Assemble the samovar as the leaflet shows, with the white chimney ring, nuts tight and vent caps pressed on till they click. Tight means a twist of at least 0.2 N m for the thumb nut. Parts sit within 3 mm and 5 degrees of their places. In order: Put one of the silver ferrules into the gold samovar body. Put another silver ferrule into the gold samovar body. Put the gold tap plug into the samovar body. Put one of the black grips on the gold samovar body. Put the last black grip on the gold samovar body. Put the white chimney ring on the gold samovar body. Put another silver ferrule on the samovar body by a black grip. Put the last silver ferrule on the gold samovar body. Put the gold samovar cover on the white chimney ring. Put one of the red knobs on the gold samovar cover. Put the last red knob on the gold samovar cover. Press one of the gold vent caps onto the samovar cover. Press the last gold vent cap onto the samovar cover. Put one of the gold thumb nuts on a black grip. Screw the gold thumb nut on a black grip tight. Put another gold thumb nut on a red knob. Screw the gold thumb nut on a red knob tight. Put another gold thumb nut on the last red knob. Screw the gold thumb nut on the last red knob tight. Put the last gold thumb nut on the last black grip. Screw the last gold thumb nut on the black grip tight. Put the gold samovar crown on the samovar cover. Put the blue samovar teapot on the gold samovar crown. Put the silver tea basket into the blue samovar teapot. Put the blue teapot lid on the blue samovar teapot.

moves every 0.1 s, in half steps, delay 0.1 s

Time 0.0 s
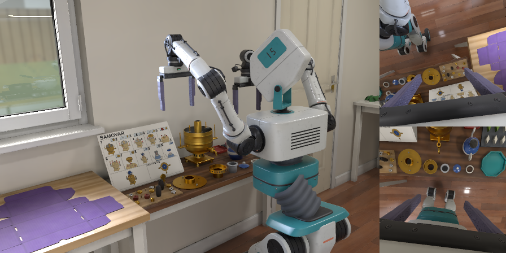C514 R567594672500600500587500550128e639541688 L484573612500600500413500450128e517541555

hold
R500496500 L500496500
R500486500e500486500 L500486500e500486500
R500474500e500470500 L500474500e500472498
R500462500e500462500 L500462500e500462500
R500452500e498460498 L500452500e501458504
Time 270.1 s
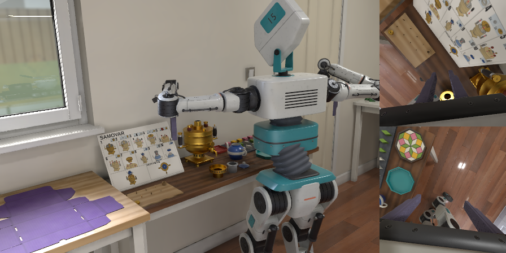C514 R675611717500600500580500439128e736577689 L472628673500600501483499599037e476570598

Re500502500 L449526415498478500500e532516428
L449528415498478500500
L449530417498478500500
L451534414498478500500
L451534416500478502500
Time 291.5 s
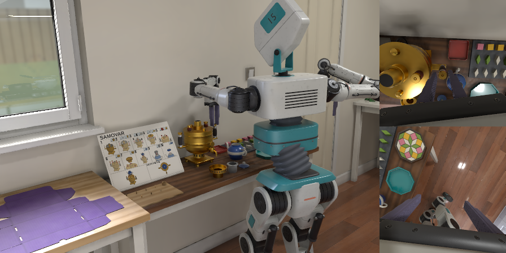C514 R675611717500600500580500439128e736577689 L532632761500600500552500586034e507565689

L500500500500398500500
L500498500500398500500
L500500500500398500500
L500500500500398500500e503496504
L500500500500398500500
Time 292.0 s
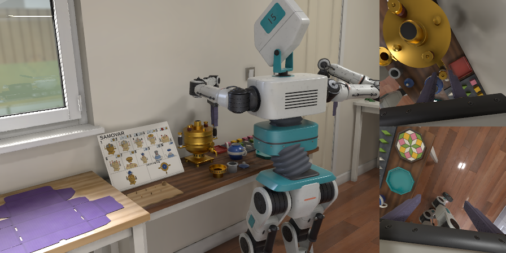C514 R675611717500600500580500439128e736577690 L532632761500600500467500594034e507565689

L500500500500398500500e502494502
L500500500500398498500
L500498500500398500500
L498500500500398500500e500494498
L500500500500398500500
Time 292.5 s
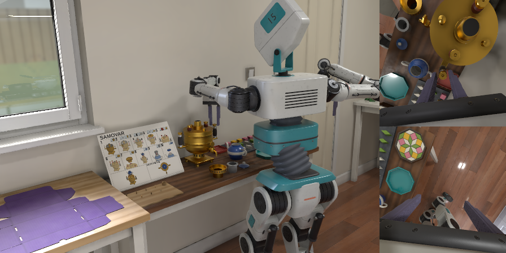C514 R675611717500600500580500439128e736577689 L532632761500600500401500515034e508563689

L500500500500398500500
L502502500500398498500e500494498
L500500500500398498500
L500498500500400500500
L500500500500400500500
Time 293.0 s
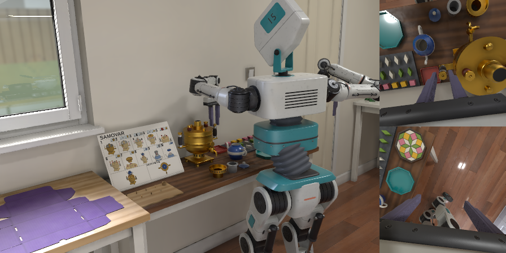C514 R675611717500600500580500439128e736577689 L532632761500600500426500433034e508562689

L500500500500398500500e500494498
L500500500500398500500
L500500500500398500500
L500500500500398500500e502492500
L500500500500398500500
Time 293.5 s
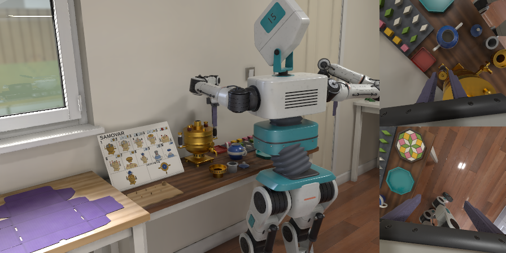C514 R675611717500600500580500439128e736577689 L532632761500600500524500403034e508561690

L500500500502406500500
L500500500500442500500
L500500500500480500500
hold
hold
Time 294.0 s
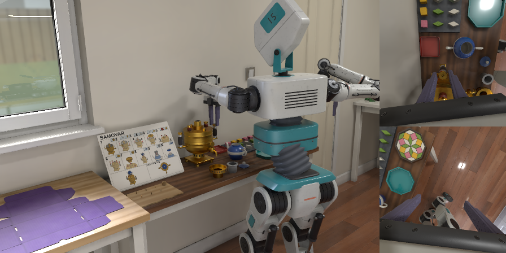C514 R675611717500600500580500439128e736577689 L532632761500600500572500430034e508560690

L500500500500500500466
hold
L500500500
hold
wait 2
L500500500500508500500
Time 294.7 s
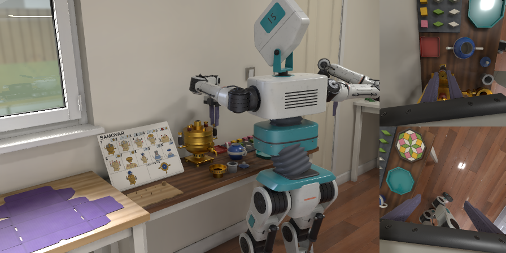C514 R675611717500600500580500439128e736577689 L532632761500600500572500430023e508560689

L500500500500544500500
L500500500500582500500e500498500
L500500500500598500500
L500500500500602500500
L500500500500602500500
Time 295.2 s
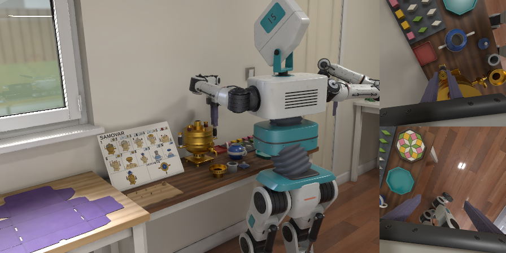C514 R675611717500600500580500439128e736577689 L532632761500600500527500404023e508561689

L500500500500602500500e500500500
L500500500500602500500
L500500500500602500500
L500500500500602500500
L500500500500602500500
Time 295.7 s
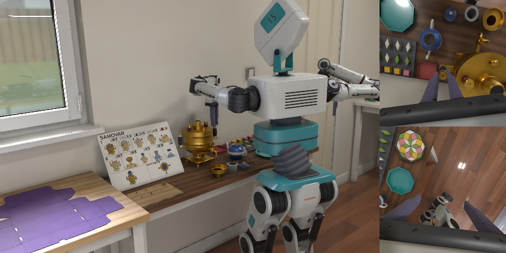C514 R675611717500600500580500439128e736577689 L532632761500600500428500431023e507563689

L500500500500602500500e500496498
L500500500500602502500
L500500500500602502500
L500500500500602500500
L500500500500602500500
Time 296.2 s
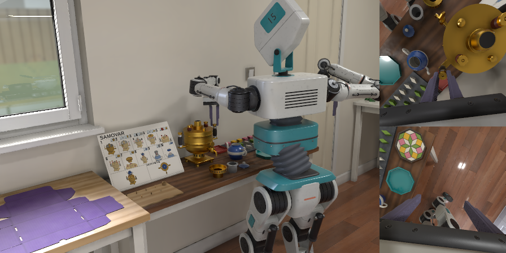C514 R675611717500600500580500439128e736577689 L532632761500600500402500522023e507564689

L500500500500602500500e500498498
L500500500500602500500
L500500500500602500500
L500500500500602500500
L500500500500602500500e500502500
